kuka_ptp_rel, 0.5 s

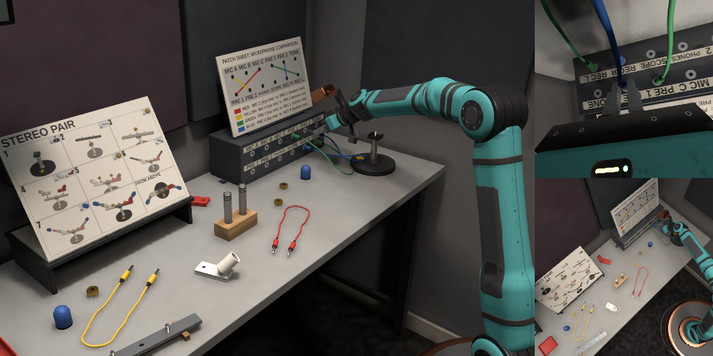R joints 75 15 95 48 29 -61, 374 -836 115, 54 -58 -61, 74 67 0, 13. Base. Camera 738 858 790, -9 -89 -45, -99 11 0

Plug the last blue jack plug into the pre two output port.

PTP_REL {A1 -0.29, A2 0.46, A3 -0.70, A4 -1.52, A5 -0.02, A6 1.33}
GRIP(0.0)
